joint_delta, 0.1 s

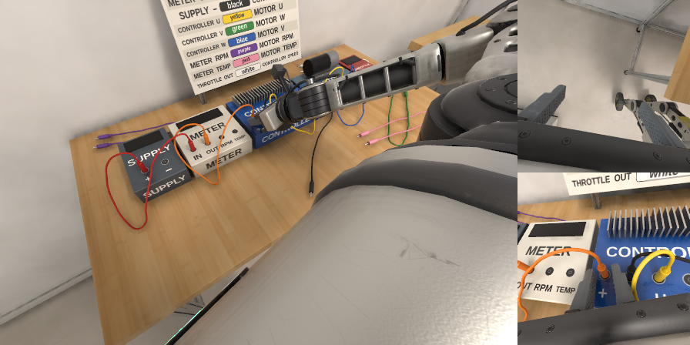R joints 73 88 -106 121 13 -29 76, 445 -364 80, 76 8 -64, 10 -100 0, 25. L joints -25 66 52 127 84 -111 11, 295 429 216, 20 -3 -98, -15 -99 0, 110. Torso joints 474. Base. Head -43 54. Camera 94 -49 477, 43 -39 -81, -68 -73 0

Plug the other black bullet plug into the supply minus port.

R514553524556594471416500 L500499500500500500500500 B500500500
